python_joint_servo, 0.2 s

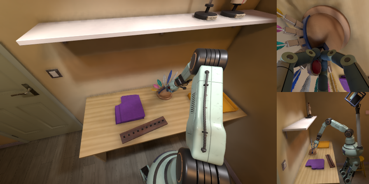R joints 38 51 90 57 23 157, 526 -344 120, 43 1 -90, -37 91 -17, 4, tips 0 -14 146, 3 2 145, -11 7 145. Torso joints 304. Base. Camera 42 179 834, 60 -26 -76, -40 -92 0
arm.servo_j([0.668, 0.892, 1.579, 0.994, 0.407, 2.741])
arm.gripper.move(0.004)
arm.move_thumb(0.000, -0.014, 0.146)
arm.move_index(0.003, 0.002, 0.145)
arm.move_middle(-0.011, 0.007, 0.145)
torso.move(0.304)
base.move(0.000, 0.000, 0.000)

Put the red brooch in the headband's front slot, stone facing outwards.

arm.servo_j([0.669, 0.891, 1.583, 0.997, 0.408, 2.736])
arm.gripper.move(0.009)
arm.move_thumb(0.000, -0.017, 0.146)
arm.move_index(0.006, 0.004, 0.145)
arm.move_middle(-0.014, 0.008, 0.145)
